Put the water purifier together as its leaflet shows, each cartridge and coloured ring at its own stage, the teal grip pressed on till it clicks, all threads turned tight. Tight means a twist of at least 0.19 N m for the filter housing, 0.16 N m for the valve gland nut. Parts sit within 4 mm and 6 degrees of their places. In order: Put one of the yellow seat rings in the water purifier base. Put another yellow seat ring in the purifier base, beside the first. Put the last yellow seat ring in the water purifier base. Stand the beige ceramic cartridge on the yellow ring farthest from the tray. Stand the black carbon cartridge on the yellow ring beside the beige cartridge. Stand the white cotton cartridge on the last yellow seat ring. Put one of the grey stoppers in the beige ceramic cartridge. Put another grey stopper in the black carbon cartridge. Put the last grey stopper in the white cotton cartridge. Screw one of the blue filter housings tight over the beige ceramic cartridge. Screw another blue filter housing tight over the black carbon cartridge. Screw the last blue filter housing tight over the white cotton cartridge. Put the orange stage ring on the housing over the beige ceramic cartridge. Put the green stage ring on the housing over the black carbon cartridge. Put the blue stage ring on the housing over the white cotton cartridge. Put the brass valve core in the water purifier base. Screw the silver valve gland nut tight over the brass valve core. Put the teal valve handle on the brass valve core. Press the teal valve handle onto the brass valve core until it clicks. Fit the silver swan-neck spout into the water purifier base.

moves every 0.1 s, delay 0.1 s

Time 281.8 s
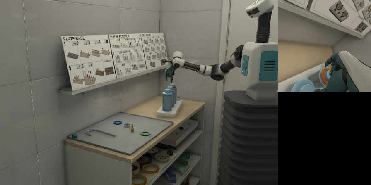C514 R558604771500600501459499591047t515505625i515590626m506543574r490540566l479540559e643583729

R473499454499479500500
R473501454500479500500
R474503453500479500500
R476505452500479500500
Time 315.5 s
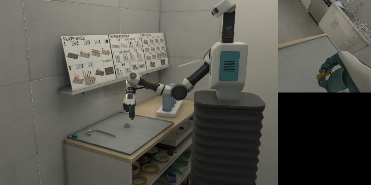C514 R491634656500600501485500401011t515533624i524558626m506559625r490542557l478541552e565601659

R499470525500520500500i499493498r500501499
R499471526500521500500m500495498r500501499
R499470526500520500500
R498466527500520500500
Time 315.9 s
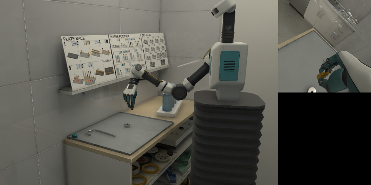C514 R490622667500600500458500409010t515534624i525558626m506558625r490543556l478541551e567602667

R496461527500520500500
R496456527500520500500
R496458524501518500500
R497463519501515500500
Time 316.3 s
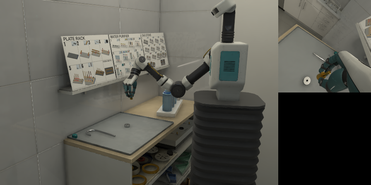C514 R488607678500600500435500424010t515534624i525558626m506558625r490543556l478541551e565598674

R498475511500509500500
R499487504500504500500
R500496500
hold
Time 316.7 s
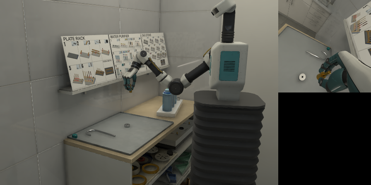C514 R487601681501600500429501430010t515534624i525558626m506558625r490543556l478541551e563596677

hold
B500499497
Rt502511497i498492497 B500494489
B500488477
B500481464
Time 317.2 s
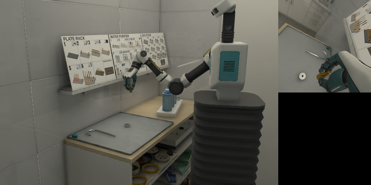C514 R489601684501600501428501431010t515534624i525558626m506558625r490543556l478541551e566596681

B499475452
B499471442
B499466433
B498463428
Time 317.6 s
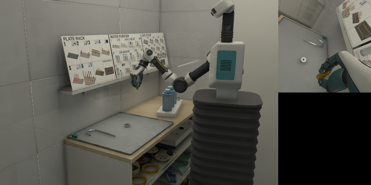C514 R504601714501600500418501443010t515533624i525558626m506558625r490543556l478541551e580596700

B498460423
B498460421
B497460420
B497461422
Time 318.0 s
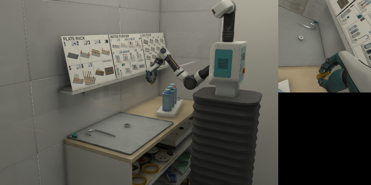C514 R534601753501600500407501462010t515533624i525558626m506558625r490543556l478541551e606596722

R501497497 B498463427
B499466434
B499471443
B499476453
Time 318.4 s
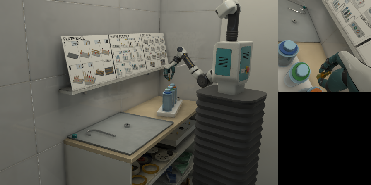C514 R569601782500600500402500482010t515533624i525558626m506558625r490543556l478541551e631596736

B499481463
B500488476
B500494488
hold
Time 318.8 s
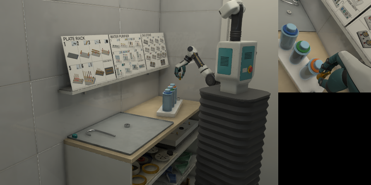C514 R587601793500600500400500492010t515533624i525558626m506558625r490543556l478541551e641596740

hold
hold
hold
hold
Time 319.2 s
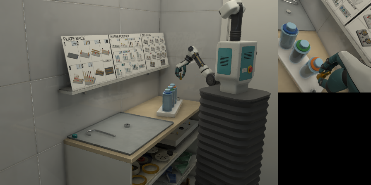C514 R586601792501600500400501492010t515533624i525558626m506558625r490543556l478541551e642596740

hold
hold
hold
R504506505
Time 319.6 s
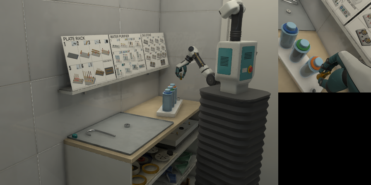C514 R587601793501600500400501492010t515533624i525558626m506558625r490543556l478541551e642596740

R509516513500501500500
R510530522t503512496i497492497m500497498
R505538526500500501500
R497543527500498501500
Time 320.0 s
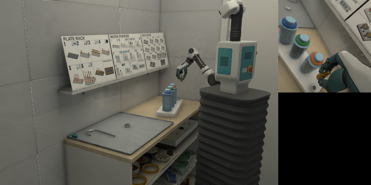C514 R590609799501600499400501493010t516533624i524558626m506558625r490543556l478541551e647596743

R492544526501497501500
R490545521501497501500
R491545517
R494538510501499500500
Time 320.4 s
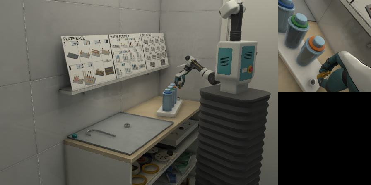C514 R587628809500600499401500489010t516534624i523558626m506558624r490543556l478541551e645592746

R497529504502499500500
R499515500
R500505499t501511497m500497500
hold
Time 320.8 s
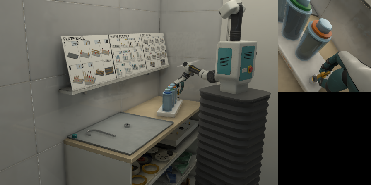C514 R586639812500600500401500488010t516534624i523558626m506558625r490543556l478541551e644591746

hold
hold
hold
hold
R500497498
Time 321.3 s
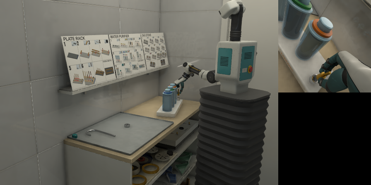C514 R586639812500600500401500488010t516533624i523558626m506558626r490543556l478541551e644591746

hold
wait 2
R500499498
R500501498500500501500
R501503497501500502500
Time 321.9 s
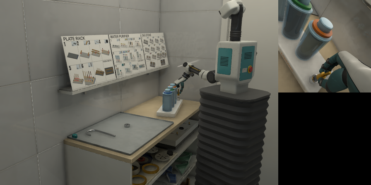C514 R586639812499600500401499488010t516533624i523558626m506558626r490543556l478541551e644591746

R502504497502500503500t500512496i499491497m500496498
R502504497
R500504498
R499504499
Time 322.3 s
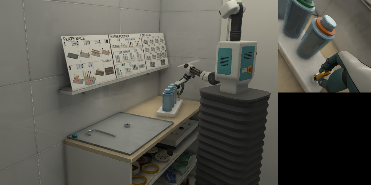C514 R587641811496600502401497488010t515534624i524558626m506558625r490543556l478541551e646594745

R499505499
R500504499
R500504498
R500504498
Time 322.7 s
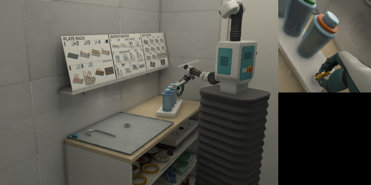C514 R586644812497600502401497488010t515534624i524558626m506558625r490543556l478541551e645593745

R500505498
R500504498
R500503498
R500501498t502511497
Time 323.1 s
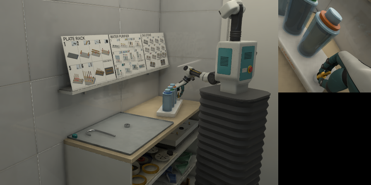C514 R586646812496600502401497488010t514534624i524558626m506559625r490543556l478541551e645593745

hold
hold
Rt502508498i498494498m500497499
Rt501502500i500498500m500499500
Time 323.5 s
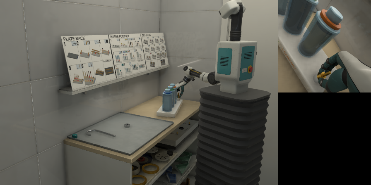C514 R586647811496600502401497488010t514533624i524558626m506559625r490543556l478541551e645593745

Rt500499500i500501500m500501500
Rt500497500i500503500m500504500
Rt500495500i500507500m500507500r500500501
Rt500491499i500512499m500510499r500499502l501498503
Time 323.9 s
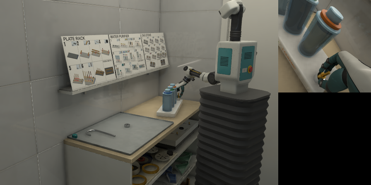C514 R586647811497600502401497488017t514530624i524561626m506562626r490543556l478541551e645594745

R500499499t501494500i500509500m500507500r500498506l501498505
Rt501497500i500505500r500499504l500499504
R500498499l500500502
Ri500499500r500498503l500500502
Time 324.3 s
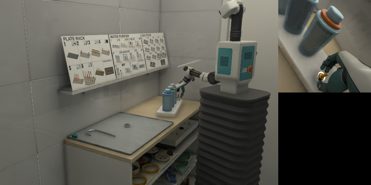C514 R586647811496600502401497488030t515524624i524570626m506569625r490541561l478540555e645593745

R500495498r500498504
R500483498
R500468498t500493500i500507500m500507500r500500502l501500502
R501453498t500490500i500510500m500510500r500501501
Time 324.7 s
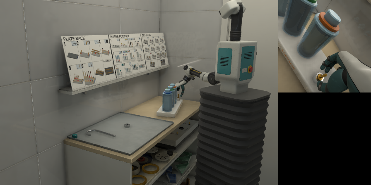C514 R586641812496600502401497488032t515524624i524570626m506570626r490539565l478539557e646594745

R501446494r500501501
R502441488l500500501
R504442480499499500500m500501500
R506448470499498499500
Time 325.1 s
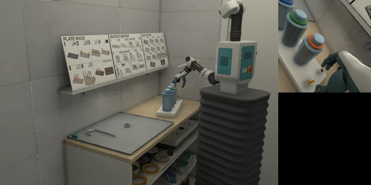C514 R587619808496600502401496488049t515515624i524579626m506579626r490540566l479539559e647594745

R506456463
R502465465499498499500
R498474473498497499500
R497485485
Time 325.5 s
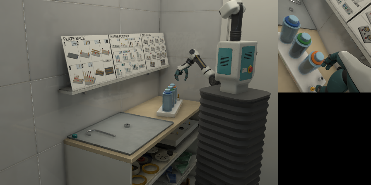C514 R589605795497600502401497485050t515515624i524579626m506579626r490540566l478539559e646597742

R498494494499499499500
hold
R500498499
hold
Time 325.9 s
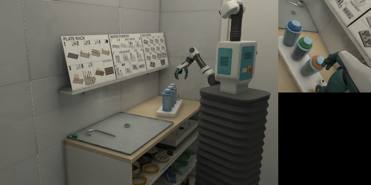C514 R588604794498600501401498484050t515515624i524579626m506579626r490540566l478539559e645597742

B500500503
B500501509
B500502519
R499499498 B500503529
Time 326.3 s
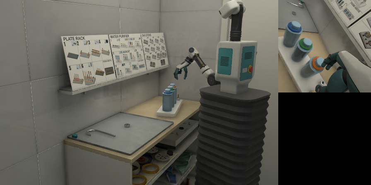C514 R585603792498600500402498482050t515515624i524579626m506579626r490540566l478539559e643597742

B500503538
B501504546
B501505554
B501506563
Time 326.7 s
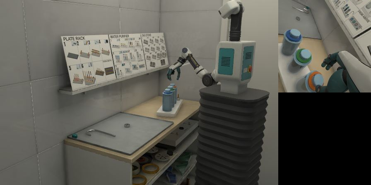C514 R566604783498600500405498469050t515515624i524579626m506579626r490540566l478539559e630597740

B500506569
B500506573
B500507578
B501507582
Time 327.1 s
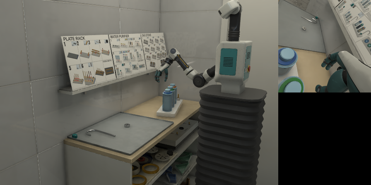C514 R539603762498600500414498449050t515515624i524579626m506579626r490540566l478539559e611597734

B501507583
B501507585
B500508584
B500508581
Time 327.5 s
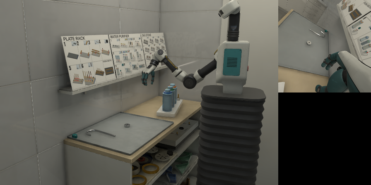C514 R514604732498600499429498430050t515515624i524579626m506579626r490540566l478539559e590597722

B500507580
B501506576
B501506572
B501506565
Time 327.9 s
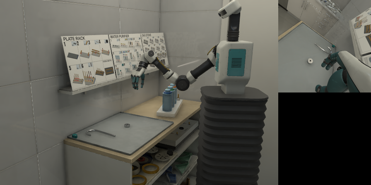C514 R498604699498600499446498416050t515515624i524579626m506579626r490540566l478539559e575597707

B500505558
B500505551
B500504543
B500503533
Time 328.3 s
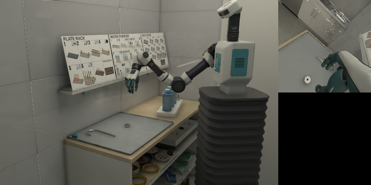C514 R492603675498600499460498409050t515515624i524579626m506579626r490540566l478539559e567597695

B500502525
B500501514
hold
hold
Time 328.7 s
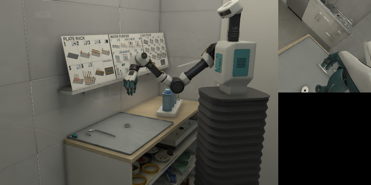C514 R491604668499600499464498407050t515515624i524579626m506579626r490540566l478539559e564597691

R503509497500499500500 B500500500
R504521494501497500500
R503536493501496499500
R501543495501496500500
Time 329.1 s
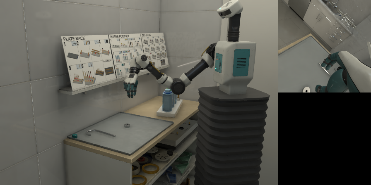C514 R491611666499600499467499406050t515515624i524579626m506579626r490540566l478539559e567599689

R497548500
R493549504500501500500
R488548509500504500500
R485546512501505500500
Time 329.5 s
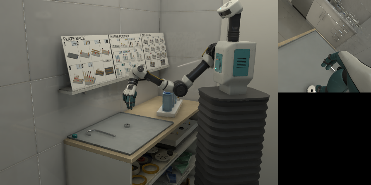C514 R489631667500600499467499406050t515515624i524579626m506579626r490540566l478539559e570602690

R484545513501505500500
R485543511501505500500
R490536508500504501500
R494525504
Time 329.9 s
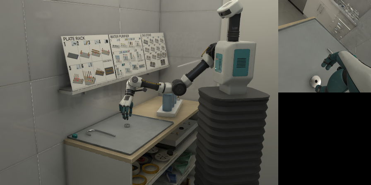C514 R483649672501600500461501408050t515515624i524579626m506579626r490540566l478539559e568600691

R498513501
hold
R501499499
hold
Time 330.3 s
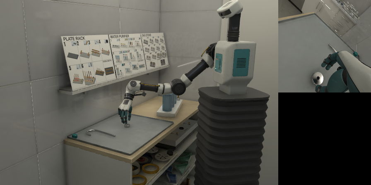C514 R482653673500600500461500408050t515515624i524579626m506579626r490540566l478539559e567600691

hold
hold
R501507500
R501516500501501500500
R501519500
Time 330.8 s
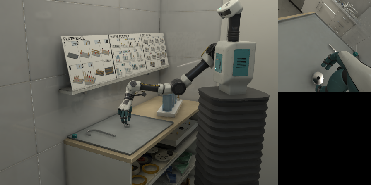C514 R482655673500600500461500408050t515515624i524579626m506579626r490540566l478539559e567599691

R501514499
R501507499500500500500
hold
hold
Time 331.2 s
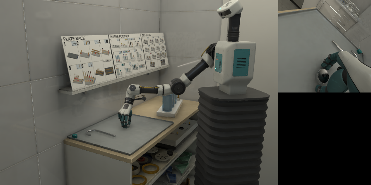C514 R482661673500600501460501408050t515515624i524579626m506579626r490540566l478539559e566599690

Rt500506500i500493500m500494500
Rt500513500i500487500m500488500
Ri500487500m500488500
Rt500511500i499493500
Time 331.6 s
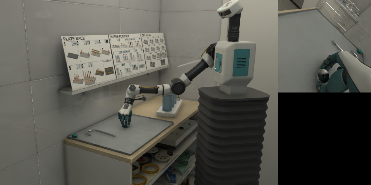C514 R482661673500600501460501408033t515522625i524570626m506570626r490540566l478539559e566599690

Rt500502499i499496499m500498499
Rt501509498i499494498m500496498r500500498l501500499
Rt502515496i499491497m500493497r500500497l501500497
Rt502518495i499491497m500493497
Rt502519495i498490497m500491497r500500497
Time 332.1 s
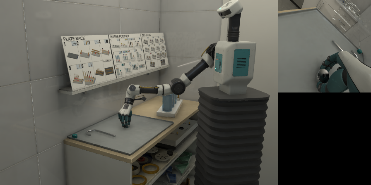C514 R482661673500600501460501408031t515523624i524568625m506569625r490540563l479539556e566599690

Rr500500497l500500498
Rl500500498
Rr500500497l500501498
hold
Rr500501497l500501498
R501493499
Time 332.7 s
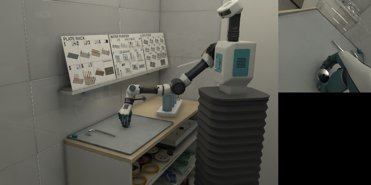C514 R482661673500600501460501408031t515523624i524568625m506569625r490540559l479540554e566599690

R501484499
R504472503t501518496r500501498l500501498
R509463509
R517458517
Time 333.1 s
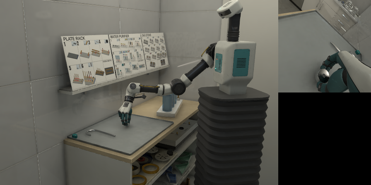C514 R482654674500600501460501408031t515523624i524568625m506569625r490541557l478541552e569601692

R523458524i499490498r499502499
R528459530
R531462533500501499500
R532463534
